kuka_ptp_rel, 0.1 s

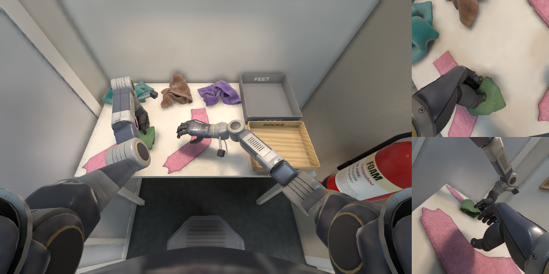R joints 22 32 -64 60 107 -45 -91, 494 89 865, 12 56 -82, 17 80 57, 50, tips 15 14 125, 21 79 126, 4 79 125, -13 80 122, -27 82 110. L joints 4 51 21 38 -17 -90 -9, 546 287 847, -64 -8 -76, -76 -11 65, 13, tips 15 -37 123, 21 -66 125, 4 -63 125, -12 -62 122, -27 -64 109. Torso joints 662. Base. Head 0 58. Camera 103 0 1508, 53 0 -85, 0 -100 0

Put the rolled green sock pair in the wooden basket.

R: GRIP(50.1)
L: PTP_REL {A1 -0.12, A2 -0.21, A3 0.10, A4 0.50, A5 0.26, A6 0.70, A7 -0.09}
L: GRIP(15.1)
L: SET_thumb({thumb_x 0.3, thumb_y 4.7, thumb_z 1.0})
L: SET_index({index_x 0.0, index_y -2.6, index_z 0.6})
L: SET_middle({middle_x 0.0, middle_y -3.3, middle_z 0.3})
L: SET_ring({ring_x 0.2, ring_y -2.6, ring_z -0.2})
L: SET_little({little_x -0.1, little_y -3.4, little_z 0.0})
